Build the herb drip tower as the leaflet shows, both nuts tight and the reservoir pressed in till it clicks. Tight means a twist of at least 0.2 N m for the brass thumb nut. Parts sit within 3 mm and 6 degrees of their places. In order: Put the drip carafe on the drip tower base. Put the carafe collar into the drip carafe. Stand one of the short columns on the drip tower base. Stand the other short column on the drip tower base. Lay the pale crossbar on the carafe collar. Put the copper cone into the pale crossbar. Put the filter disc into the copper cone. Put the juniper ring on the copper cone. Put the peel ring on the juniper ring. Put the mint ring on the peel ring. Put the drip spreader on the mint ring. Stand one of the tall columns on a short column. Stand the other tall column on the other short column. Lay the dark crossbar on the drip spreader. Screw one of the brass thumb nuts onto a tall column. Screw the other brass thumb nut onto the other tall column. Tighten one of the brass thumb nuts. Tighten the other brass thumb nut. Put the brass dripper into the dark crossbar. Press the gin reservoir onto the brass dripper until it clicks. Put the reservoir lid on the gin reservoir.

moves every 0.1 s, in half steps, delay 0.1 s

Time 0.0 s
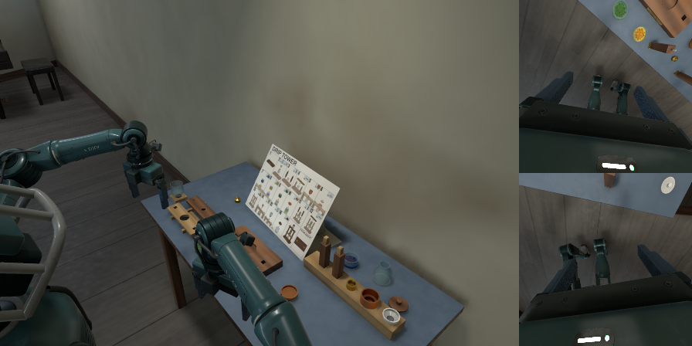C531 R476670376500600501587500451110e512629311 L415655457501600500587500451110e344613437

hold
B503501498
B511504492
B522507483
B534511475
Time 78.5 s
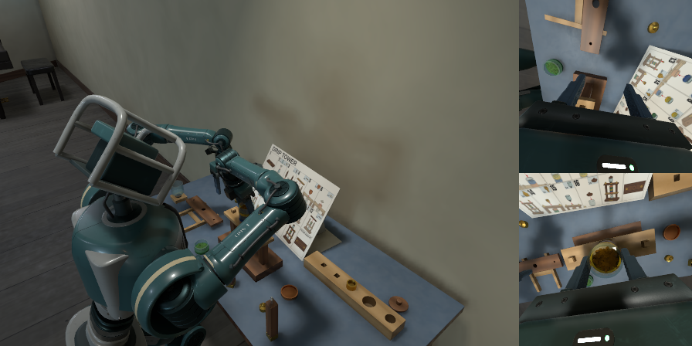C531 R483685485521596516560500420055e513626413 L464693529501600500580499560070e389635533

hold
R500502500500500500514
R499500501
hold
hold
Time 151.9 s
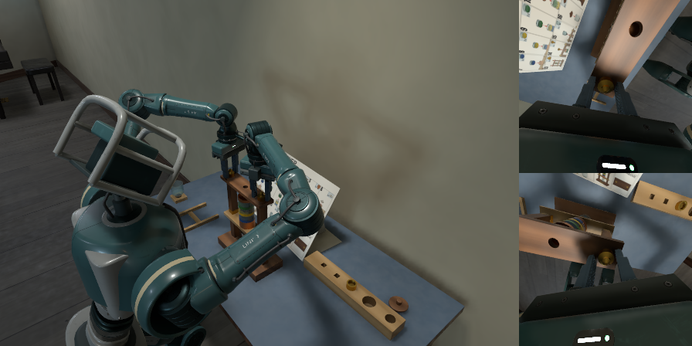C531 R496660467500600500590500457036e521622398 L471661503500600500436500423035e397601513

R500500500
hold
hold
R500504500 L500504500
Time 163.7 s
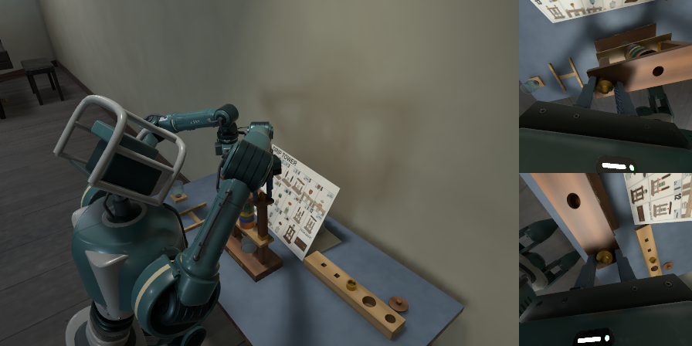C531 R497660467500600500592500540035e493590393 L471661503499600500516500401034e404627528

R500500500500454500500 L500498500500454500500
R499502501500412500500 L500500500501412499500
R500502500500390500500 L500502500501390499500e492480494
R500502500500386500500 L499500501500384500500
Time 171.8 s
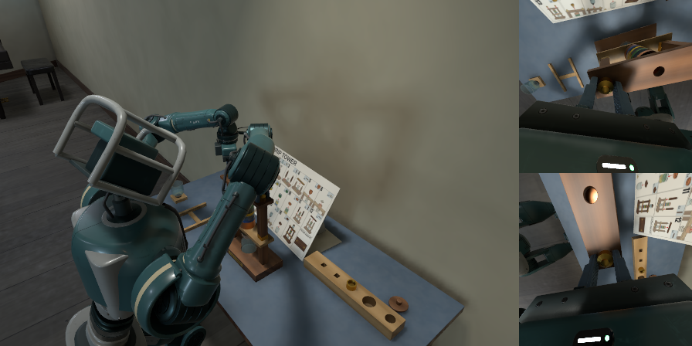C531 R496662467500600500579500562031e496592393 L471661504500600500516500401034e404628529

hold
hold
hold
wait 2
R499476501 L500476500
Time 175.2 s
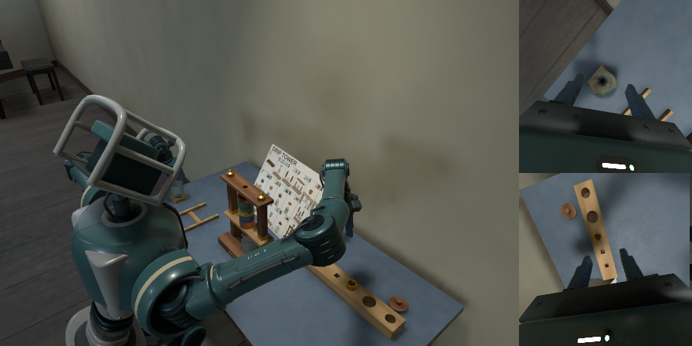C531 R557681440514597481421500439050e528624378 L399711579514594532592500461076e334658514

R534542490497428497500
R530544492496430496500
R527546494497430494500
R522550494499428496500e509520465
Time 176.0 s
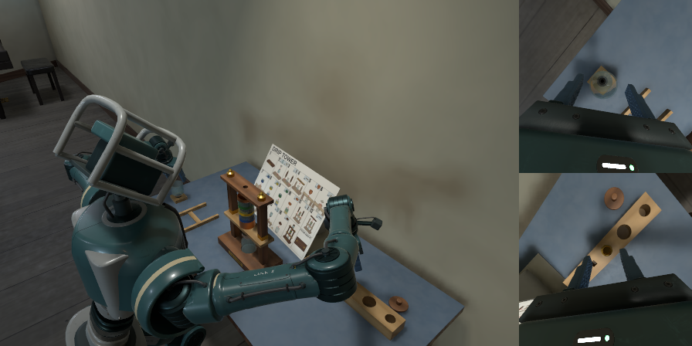C531 R567701437530595503512500401050e532634365 L399711579514594531592500461076e334658514

R501560504502430496500
R498552504503440497500
R497540503503454497500
R500522503501474499500
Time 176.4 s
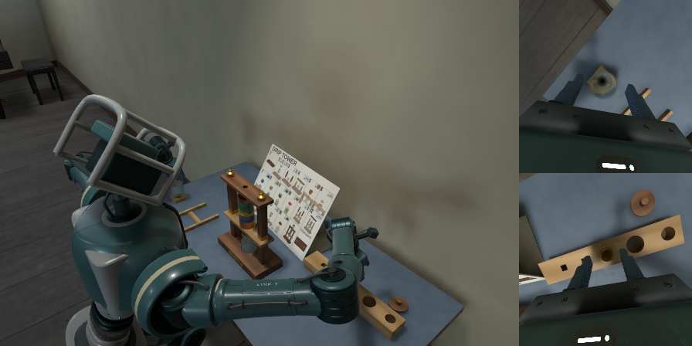C531 R568713438528594519557500418050e533642357 L399711579514594531592500461076e334657514

hold
hold
hold
R499522499 L499516499
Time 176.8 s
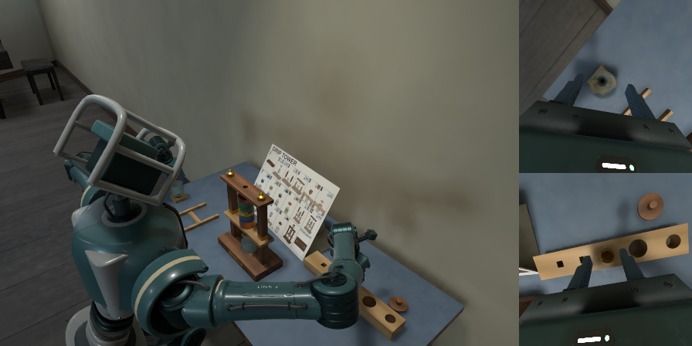C531 R568714438527594521560500420050e533642357 L399711579514594531592500461076e334657514

R496544498 L497534500
R496554498 L497550500
R499546499500500500460 L500556500
R500530500500500500460 L500552500
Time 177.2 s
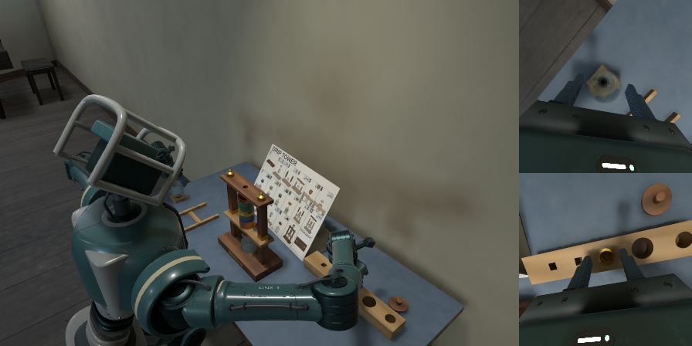C531 R567723438527594521560500420045e534646358 L399720579514594531592500461076e335657514

R500512500500500500460 L500540500
R500500500500500500464 L500520500
L499508499
hold
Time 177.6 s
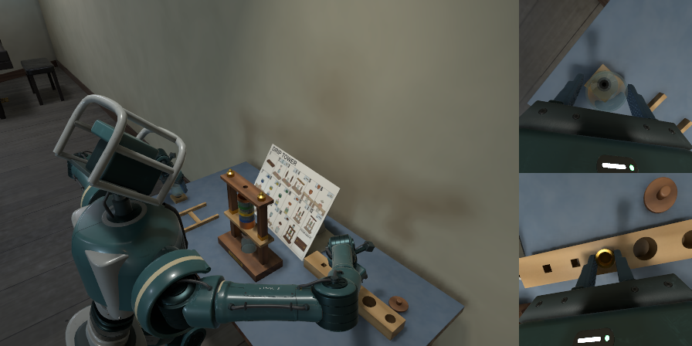C531 R567725438527594520560500420031e534647358 L399726579513594532592500461076e335657515

L500500500500500500460
L500500500500500500460
L500500500500498500460
L500500500500498500460
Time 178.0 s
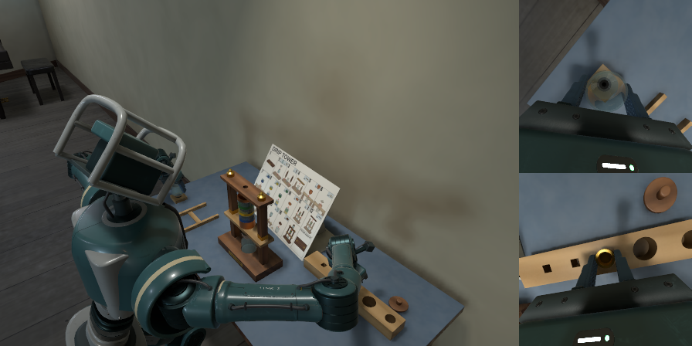C531 R567725438527594520560500420031e534647358 L399726579513594532592500461057e335657515

L500500500500500500490
L500500500500502500490
L500500500500500500490
hold
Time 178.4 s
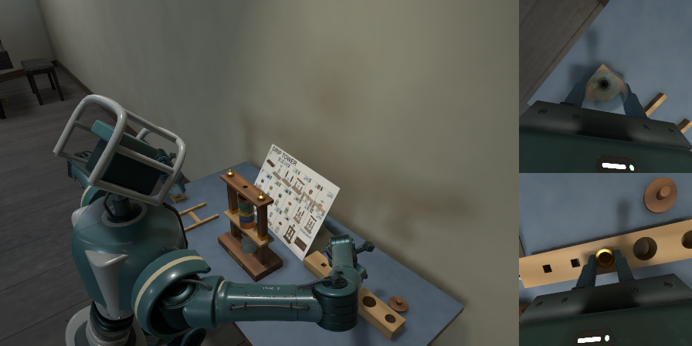C531 R567725438527594520560500420031e534647358 L399726579513594532592500461057e335657515

hold
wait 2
R500478500
R500454500e496472493
R500430503e495464491
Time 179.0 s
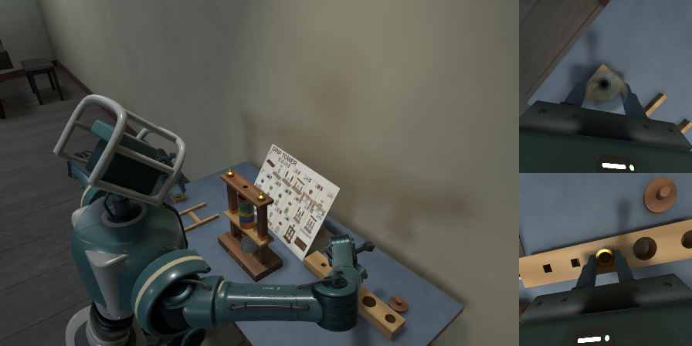C531 R567723438527594520560500420031e534647358 L399726579513594532592500462057e335657515

R500418503
R500402500
R499390501
R493384507
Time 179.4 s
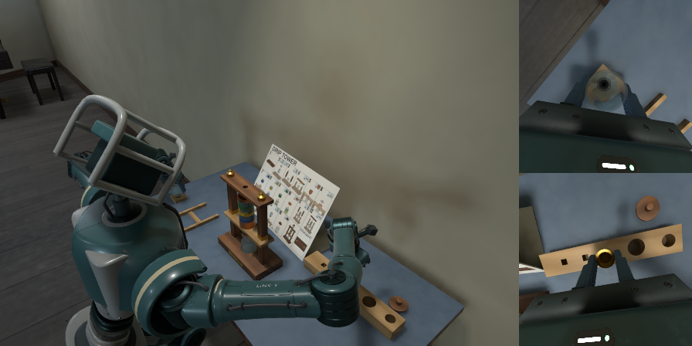C531 R567707438527594520560500420031e533639356 L399726579513594532592500462057e335657515

R483386510
R469390517e487452509
R458394525e485448516
R446402533
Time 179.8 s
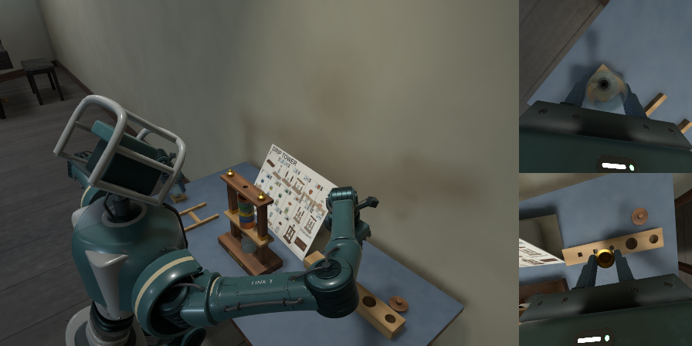C531 R563680441527594521560500420031e530628357 L399726579513594532592500462057e335657515

R434412538
R423426543
R416436547
R410448549
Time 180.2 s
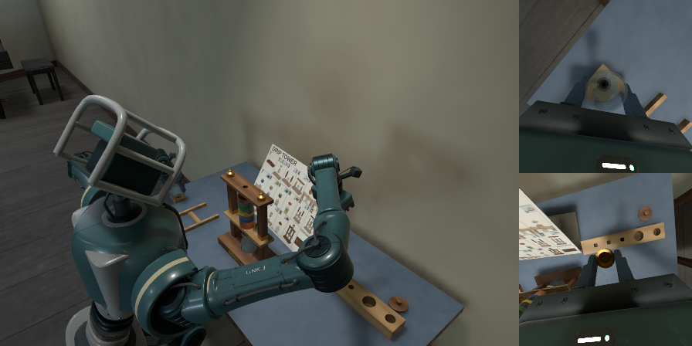C531 R548663449527594520561500420031e527619364 L399726579513594532592500462057e335657515

R406454551e475456550
R404456552501500499500e470456554
R404456552e468460556
R405456553e463462561
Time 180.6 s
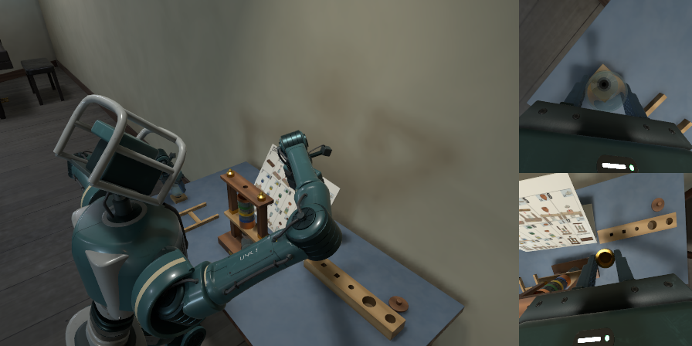C531 R531654458528594520560499420031e523612373 L399726579513594532592500462057e335657515

R407456552e457462563
R404456552e453464561
R404460552e449470563
R403464553e443472565
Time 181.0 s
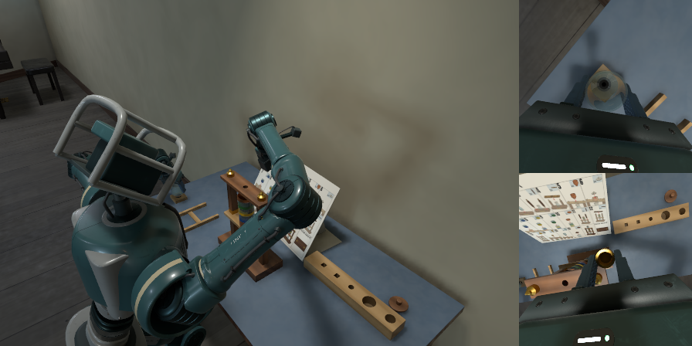C531 R509644471527594520561499420031e511603389 L399726579513594532592500462057e335657515

R403474553
R404498552
R413524547
R442542531
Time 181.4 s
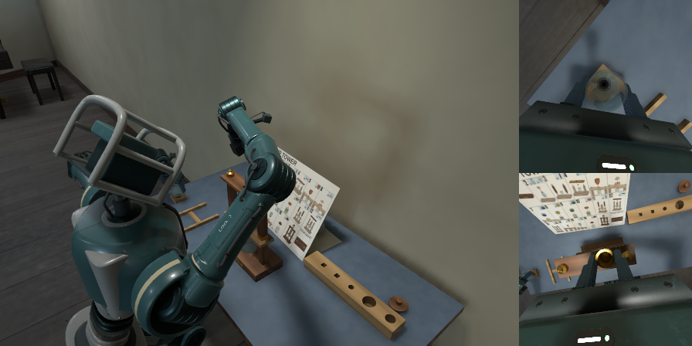C531 R489642482527594520561499420031e500600403 L399726579513594532592500462057e335657515

R474546513
R494532503
hold
R500500500
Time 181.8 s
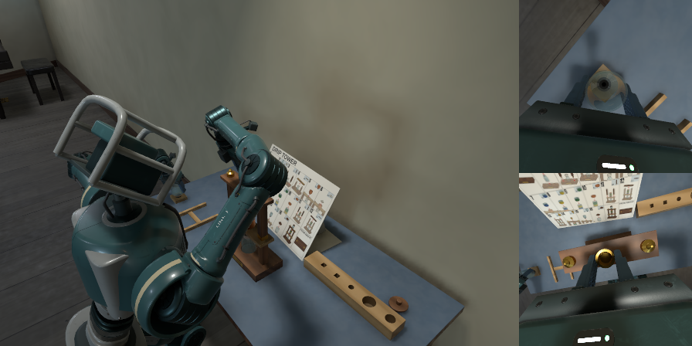C531 R483649485527594520561500421031e500602406 L399726579513594532592500462057e335657515

hold
hold
R500508500
R500516500
R500520500
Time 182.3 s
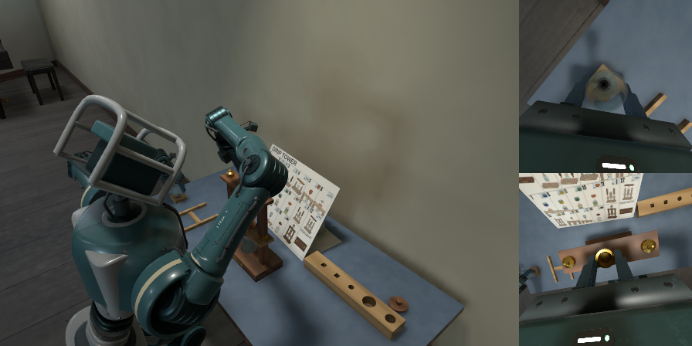C531 R483650485527594520561500421031e500602406 L399726579513594532592500461057e335657515

R500518500
R500520500
R500522500e500502500
R500524500e500502500
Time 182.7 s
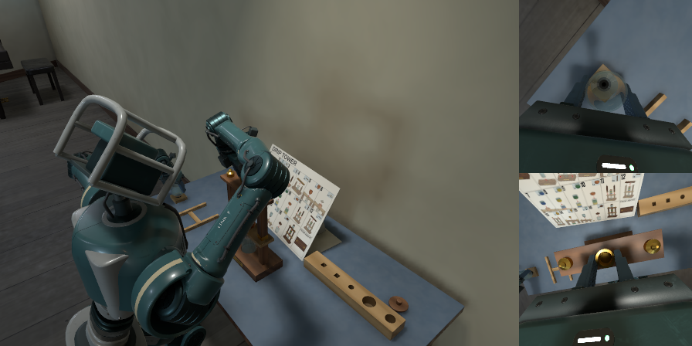C531 R483654485527594520561500421031e501603406 L399726579513594532592500461057e335657515

R500522500e503504503
R500522500e506506503
R501520499e506506503
R500514500e501504501
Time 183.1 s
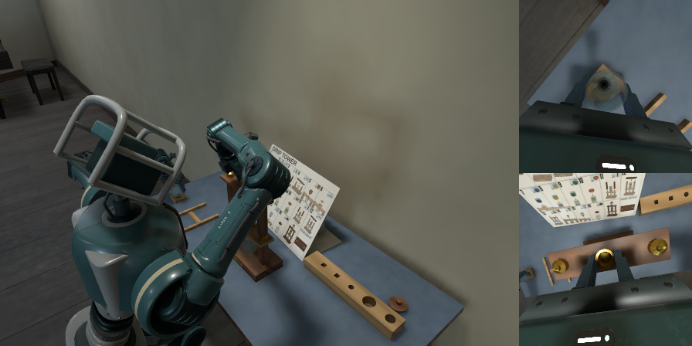C531 R483659485527594520561500421031e502604406 L399726579513594532592500462057e335657515

R500506500
R500506500
hold
R500506500499500501514
R500504500
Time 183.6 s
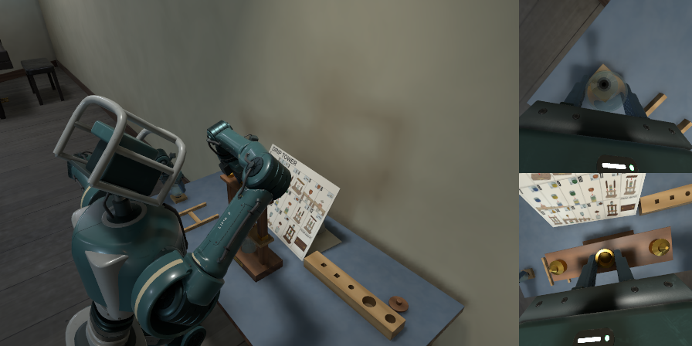C531 R483660485527594521561500421031e502604406 L399726579513594532592500461057e335657515

R500500500500500500500
hold
hold
hold
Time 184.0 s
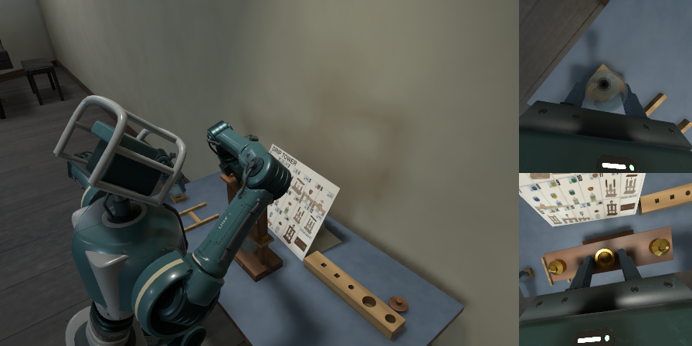C531 R483660485527594520561500421045e502605406 L399726579513594532592500461057e335657515

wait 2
R500476500 L500478500
R504450499 L504454499500502500500
R525432488501504499500 L517428490500506500500
R552436477501508499489 L534414480500508500500
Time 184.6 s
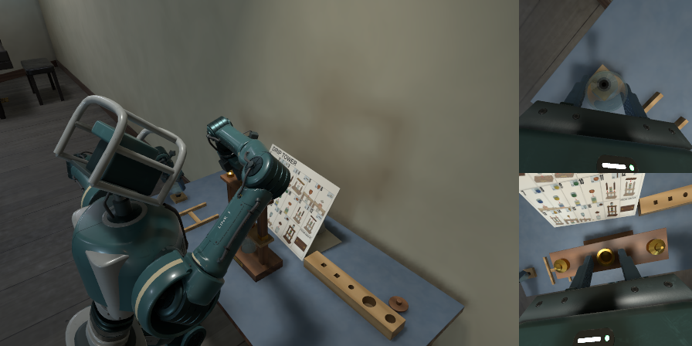C531 R484653485527594520561500420045e501602404 L400720579514594531592500461057e335657514

R578468464501508499500 L549406474500508500500
R593508456501508499500 L558408469500510500500
R597538455500506497500e554516443 L561412466499510501500
R593550456500506497500e549520444 L564414466500510500500
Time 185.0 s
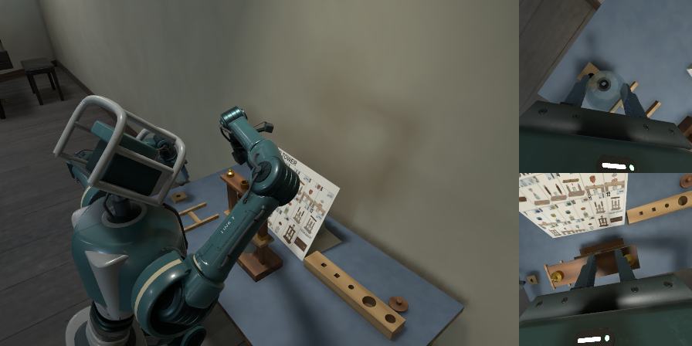C531 R497648478529594520556500417034e508603396 L408703574516594531589500455057e337656516

R590554456e546526447 L565416465500510500500
R588558458500504500500 L565416465500508500500
R588558458501506499500 L567416464500508500500
R588558458 L567418464500510500500e552460528
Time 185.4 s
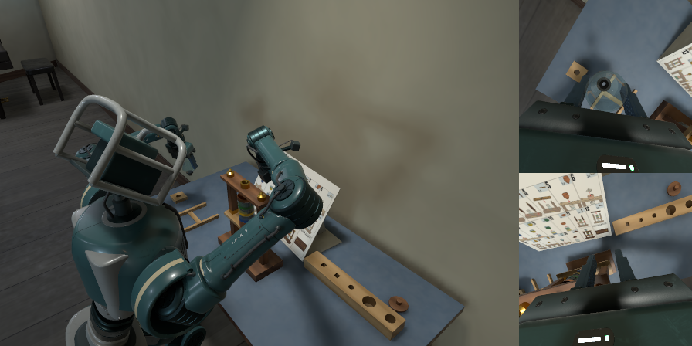C531 R517659469531593519553500416034e517608385 L421685566517594530586500449057e345652522

R588556458500504497500 L565416465500510500500
R588556458500506497500 L565414465500510500500
R588558458 L566420462500510500500
R588558458500504500500 L567420461500510500500
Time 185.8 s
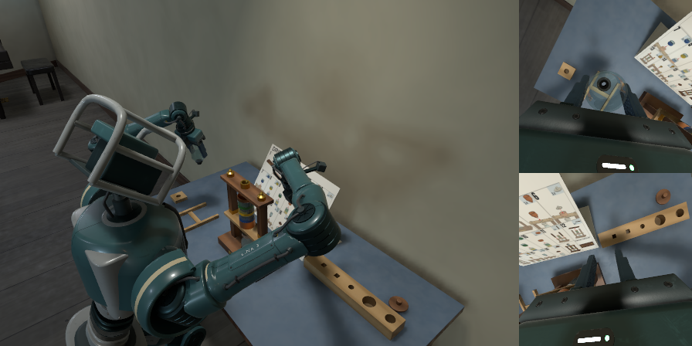C531 R535671460533592519550500413034e525616375 L435667558519594528582500443057e356643528

R590556459501506499500 L567422455500508500500
R588556458e514532465 L568426449500510500500e566444505
R588556458500504497500 L567434442500510500500
R588556458500506497500 L566440432500510500500
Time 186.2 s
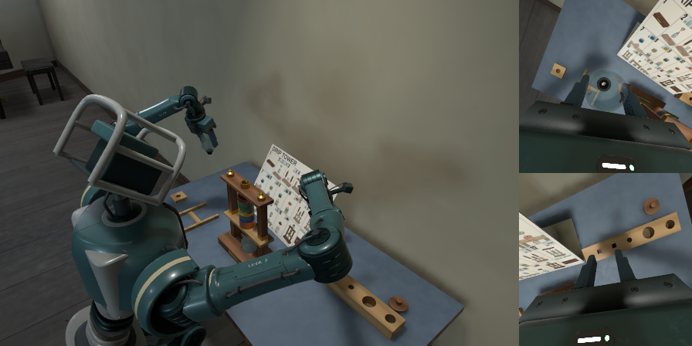C531 R556684450534592518547500412034e529626365 L450649547521594527578500437057e373630530

R591556458 L566452424500510500500
R591556458501504499500 L563460418501512499500
R588556458501506499500 L560470411500510500500e557460486
R587558459500506497500 L556478406499510499500e555460483
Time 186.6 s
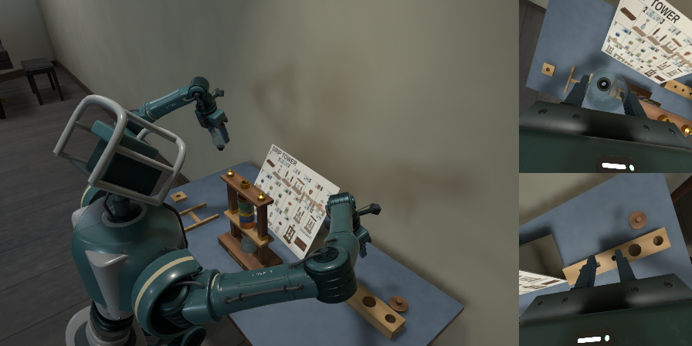C531 R575696441536592518544500410034e532634361 L464640531523594526573501431057e387621528

R587558459500504497500 L556488404499510499500e556466481
R587560459502504496500 L553496401499510499500e558470480
R583564460502506496500 L549502399500510500500e561472477
R575564464 L549506399500510500500e561474475
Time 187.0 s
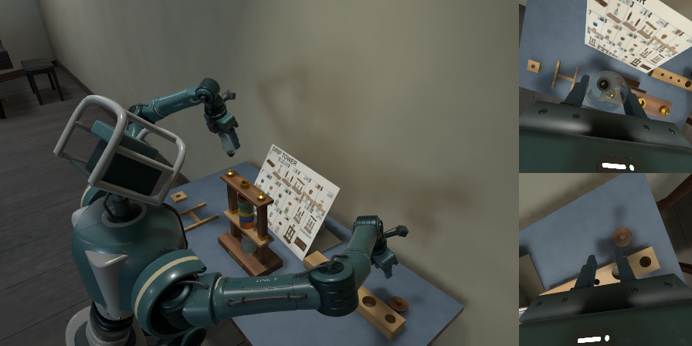C531 R591707433537591516541500409034e533640361 L473638513525594524569500427057e396615525

R554556476501504499500 L549512402500510500500e562478473
R532546487 L546518407500510500500e559484473
R513526496 L533526429499510499500e545492481
L519528456497508500500
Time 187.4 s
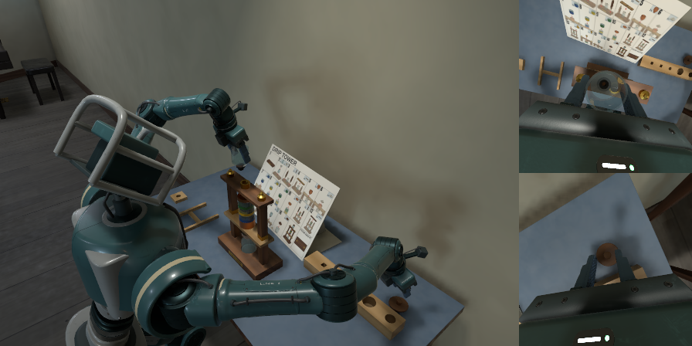C531 R603720427538591516538500407034e534649364 L484640490526594522563501422057e411610518

L508518482
hold
hold
L499500501
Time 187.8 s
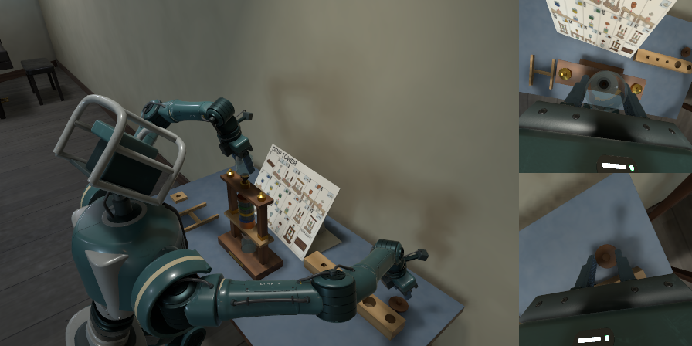C531 R603721427539591516538500407034e534648364 L486644486527594520561500420057e412611517

R500504500 L499502501
R500524503 L499508501
R500544503 L500514503
R499554501 L501518501
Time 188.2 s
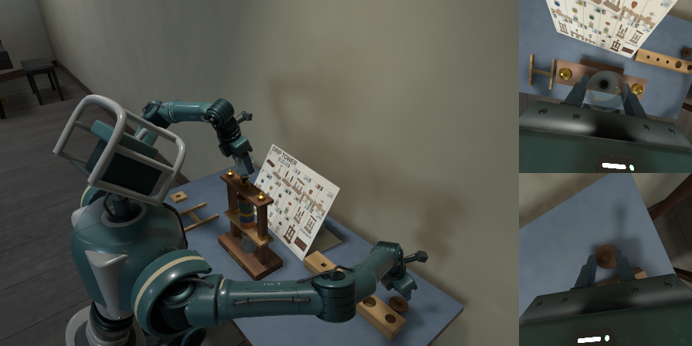C531 R603725428539591516538500407034e535651365 L485645486527594520561500420057e412611518

R499550501499500499466 L500518500
R499532501 L500516500
L500518500
L500520500
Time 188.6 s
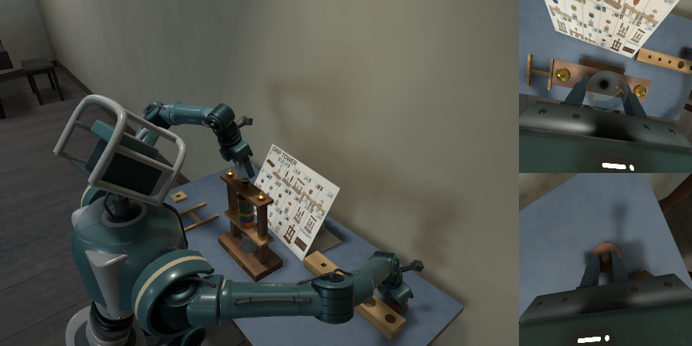C531 R603732428539591515538499407018e535654367 L486649486527594520561500420057e412613519

L499520499
L500528500
L500536500
L501536501
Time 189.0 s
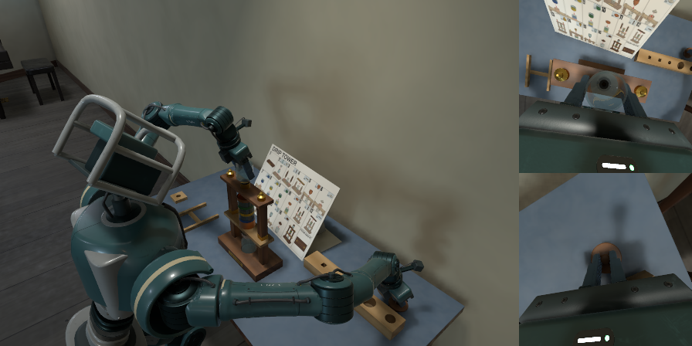C531 R603732428539591516538500407016e535654367 L485649486528594521561500421057e412613519

L501534501
L503522503
L503508503
L503498503
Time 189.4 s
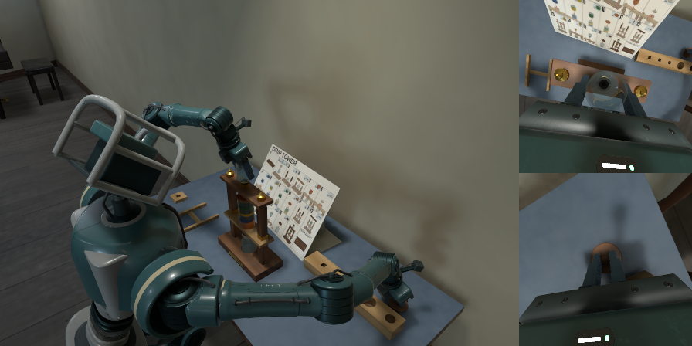C531 R603732428539591516538499407016e535654367 L485649486528594521561500421057e412613519

L500490500
L500488500
hold
hold
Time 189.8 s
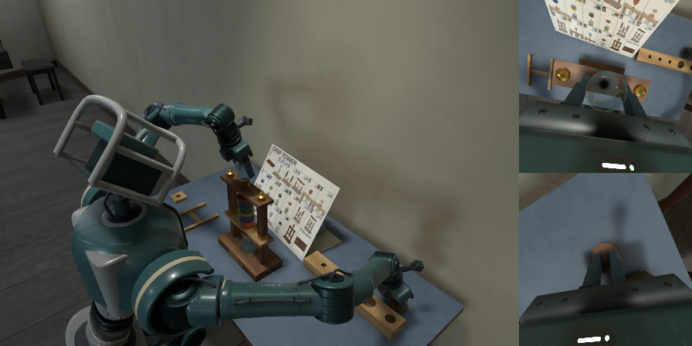C531 R603732428539591515538499407016e535654367 L486648486527594520561500420057e412613519

hold
L499506499
L499512499
L500510500
hold
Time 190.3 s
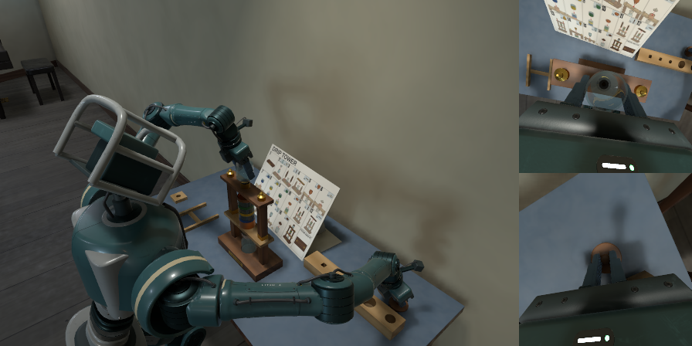C531 R603732428539591515538499407016e535654367 L485649486527594521561500420057e412613519

hold
L500502500500500500514
L500500500
hold
hold
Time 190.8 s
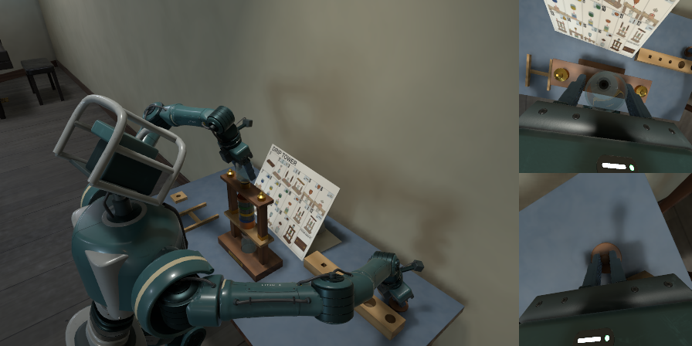C531 R603732428539591515538499407016e535654367 L485649486527594521561500420071e412614519

hold
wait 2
R494478503500498500500 L500478500
R485454508500496500500 L499456501
R465430515501492501500 L496432504e494470481
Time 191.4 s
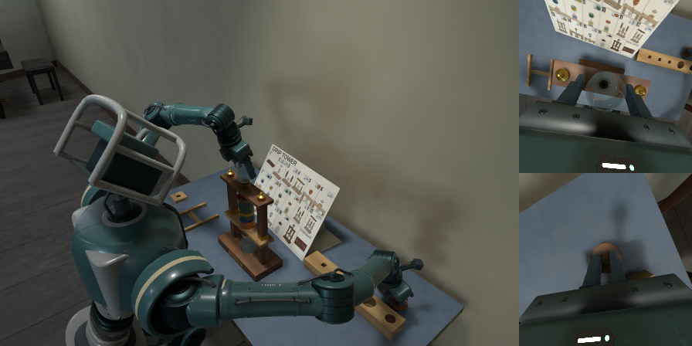C531 R602729428539591516539499408016e535653366 L486647486527594520561500421071e412613519

R445422526501488501500 L488422514
R432418532500486500500e493446471 L467430535
R426422535500486500500e492448480 L445448558
R422424539500486503500 L433464575e421496517
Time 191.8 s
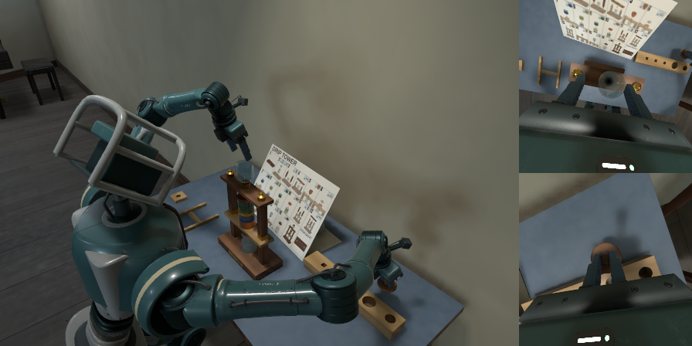C531 R589711435538590520548500412016e533641360 L479631493527594520561500420071e405609518

R420426537500488503500 L430474574e417502516
R420428537499488501500 L428482576e423516519
R419430539500486500500 L427490577e424520518
R419428541501486501500 L427498577e422520512
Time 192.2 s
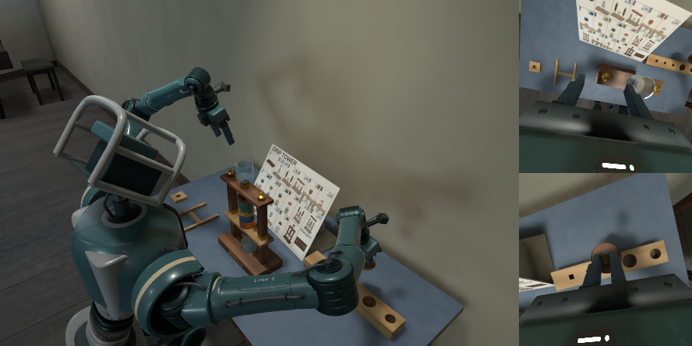C531 R572695443536590523556500417016e531633358 L465627509527594520560499420071e388611522

R419428539501486501500 L433506569e432526511
R419428539499486501500 L451516553e451528512
R422430539499486501500 L470524533
R420428540500488500500 L487520515
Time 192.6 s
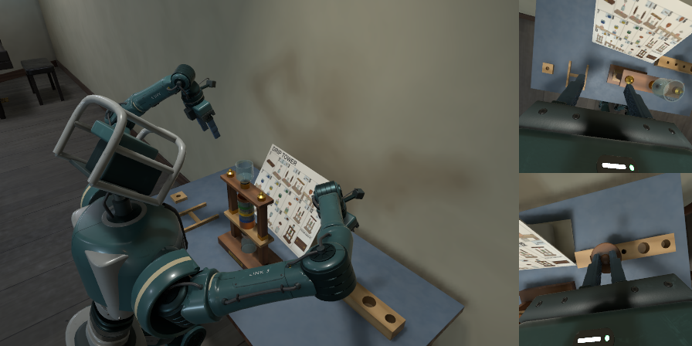C531 R557682450533591526563500422016e530627360 L454629520528594520560499420071e378615524

R420430537500488500500
R419428539500486500500
R422428539501486501500
R422428539501488501500e474456534
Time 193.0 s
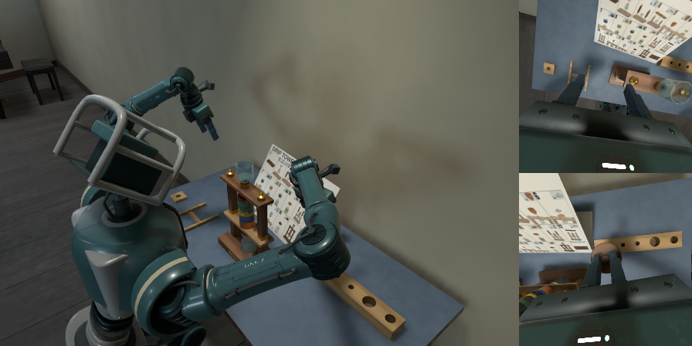C531 R541667458531591529570500429016e527619365 L453631521527594520560500420071e376617525

R420428537500488500500
R419426539500486500500
R419428539500486500500
R422428539500486500500
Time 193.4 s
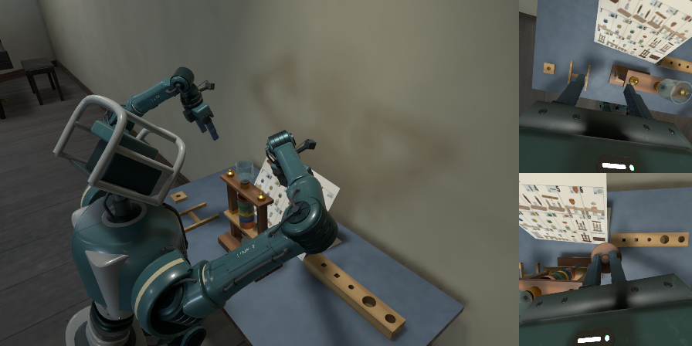C531 R524652466527591532577500436016e522611373 L453631521527594520560500420071e376617525

R420428537500486500500
R419426539501488501500e457462542
R419428539500488500500e453462543
R417432540500486500500e451466547
